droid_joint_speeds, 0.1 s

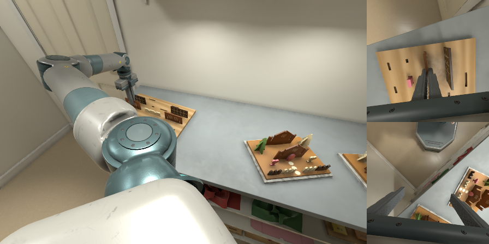R joints 104 17 -84 89 -77 100 -106, 601 -24 300, 0 0 -100, 0 100 0, 128. L joints 86 120 -102 68 -82 77 80, 62 908 57, 0 -1 -100, 73 68 -1, 5. Torso joints 754. Base. Head 69 43. Camera 83 81 604, 26 68 -68, 93 -36 0

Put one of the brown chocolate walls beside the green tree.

[0.00, 0.00, 0.00, 0.00, 0.00, 0.00, 0.00, 0.00, -0.27, 0.09, 0.46, 0.20, 0.01, 0.24, 0.13, 1.00, 0.000, 0.000, 0.000, 0.00, 0.00, 0.00]
